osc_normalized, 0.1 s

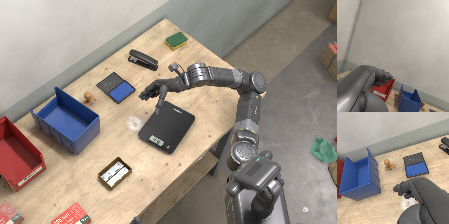R 372 -431 234, 56 57 -60, 46 -82 -35, 96, tips 15 -12 123, 21 106 124, 4 106 125, -13 107 122, -28 104 102. L 360 79 381, 5 -91 -40, -93 10 -35, 96, tips 15 12 123, 21 -106 124, 4 -106 125, -13 -107 122, -28 -104 102. Camera 416 430 1494, -8 -55 -83, -100 3 7

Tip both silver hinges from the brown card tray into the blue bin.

[0.093, 0.128, -0.158, -0.100, 0.011, 0.064, -1.00, 0.000, 0.000, 0.000, 0.000, 0.000, 0.000, 0.000, 0.000, 0.000, 0.000, 0.000, 0.000, 0.000, 0.000, 0.000, 0.003, 0.002, -0.001, 0.000, 0.000, 0.000, -1.00, 0.000, 0.000, 0.000, 0.000, 0.000, 0.000, 0.000, 0.000, 0.000, 0.000, 0.000, 0.000, 0.000, 0.000, 0.000]
